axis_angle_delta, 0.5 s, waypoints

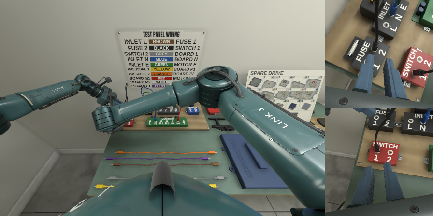R 444 196 126, 62 18 -76, 35 -93 7, 17. L 593 249 93, 17 -60 -79, -97 -25 -2, 17. Base. Head 0 43. Camera 112 0 514, 73 0 -68, 0 -100 0

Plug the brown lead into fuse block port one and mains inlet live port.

right position: -6.2 -10.1 2.0; rotation: -0.70 0.51 0.49 33.6
left position: -8.6 -0.1 2.2; rotation: 0.98 0.14 -0.12 26.7
base: 0.0 0.0 0.0
head: -0.1 0.0
